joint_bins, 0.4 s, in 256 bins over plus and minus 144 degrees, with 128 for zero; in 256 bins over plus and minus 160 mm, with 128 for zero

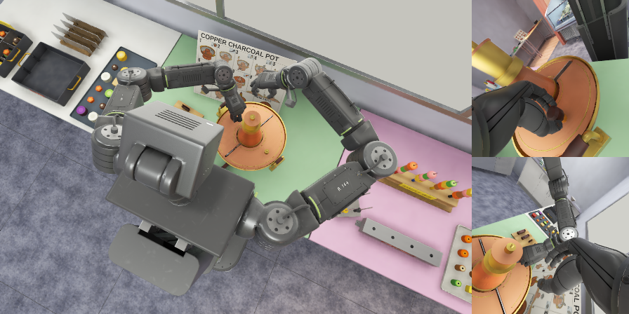R joints 78 37 -79 102 101 -61 -36, 468 -26 377, 3 3 -100, -9 100 3, 30, tips 13 18 105, 20 61 105, 6 60 105, -9 34 55, -18 33 50. L joints 52 33 -74 87 95 -73 -79, 428 66 192, 0 0 -100, 55 84 0, 22, tips 13 -21 105, 20 -56 106, 5 -55 105, -8 -36 47, -18 -35 43. Torso joints 902. Base. Camera 24 -140 1228, 24 12 -96, 43 -90 0

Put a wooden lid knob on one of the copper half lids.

128 128 128 128 128 128 128 96 128 128 128 128 128 128 128 128 128 128 128 128 128 128 128 124 136 127 141 113 147 164 102 128 132 128 128 125 128 128 123 128 128 128 130 128 129 130 128 128 128 128
